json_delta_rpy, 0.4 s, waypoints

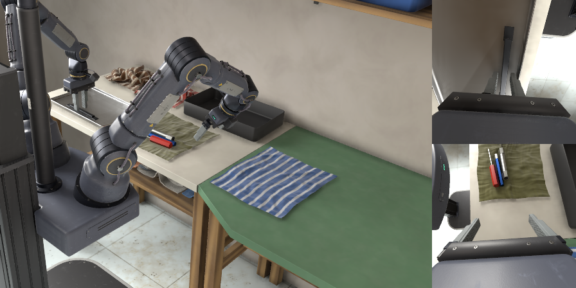R 446 -230 120, 0 54 -84, 100 0 0, 110. L 377 359 27, 0 0 -100, -100 0 0, 27. Base. Camera -753 -1172 919, 70 53 -49, 63 -77 7

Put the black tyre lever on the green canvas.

{"right": {"position": {"x": -0.1, "y": -0.1, "z": 0.0}, "rotation": {"roll": -0.1, "pitch": 0.0, "yaw": 0.0}}, "left": {"position": {"x": -0.3, "y": 11.0, "z": -6.2}, "rotation": {"roll": 0.1, "pitch": -0.4, "yaw": 0.0}}, "base": {"forward": 0.0, "left": -0.3, "turn_left": 0.0}}
